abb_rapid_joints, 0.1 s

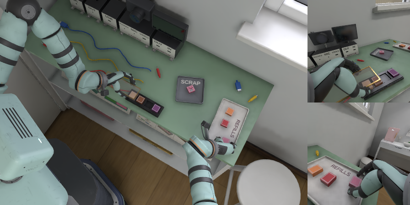R joints 78 65 -83 97 54 -79 170, 642 -304 820, 49 24 -84, 42 -91 0, 23, tips 13 15 105, 13 64 106, 6 36 62. L joints 125 48 -136 128 25 -57 -161, 503 80 864, 17 -56 -81, -96 -29 0, 45, tips 13 -10 104, 18 -67 105, 4 -67 105. Torso joints 182. Camera 245 -338 1989, 24 26 -93, 74 -67 0
T_ROB_R: MoveAbsJ [77.5,65.2,-83.4,97.1,54.1,-79.4,170.1], vmax, fine, tool0;
T_ROB_R: g_MoveTo 22.9;
T_ROB_R: Set_thumb [12.9,14.7,105.0];
T_ROB_R: Set_index [12.7,63.9,105.6];
T_ROB_R: Set_middle [5.6,36.4,61.9];
T_ROB_L: MoveAbsJ [124.8,48.4,-136.1,127.5,24.8,-57.1,-161.1], vmax, fine, tool0;
T_ROB_L: g_MoveTo 44.7;
T_ROB_L: Set_thumb [13.1,-9.8,104.5];
T_ROB_L: Set_index [17.6,-66.9,105.2];
T_ROB_L: Set_middle [3.9,-67.2,105.4];
Set_torso [182.3];

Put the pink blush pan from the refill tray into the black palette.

T_ROB_R: MoveAbsJ [77.5,65.1,-83.4,96.9,54.0,-79.3,170.1], vmax, fine, tool0;
T_ROB_R: g_MoveTo 20.4;
T_ROB_R: Set_thumb [12.9,18.1,105.0];
T_ROB_R: Set_index [12.7,60.4,105.6];
T_ROB_R: Set_middle [5.6,36.4,62.0];
T_ROB_L: g_MoveTo 29.8;
T_ROB_L: Set_thumb [13.6,-29.9,101.5];
T_ROB_L: Set_index [17.7,-54.0,103.3];
T_ROB_L: Set_middle [3.4,-59.5,104.2];
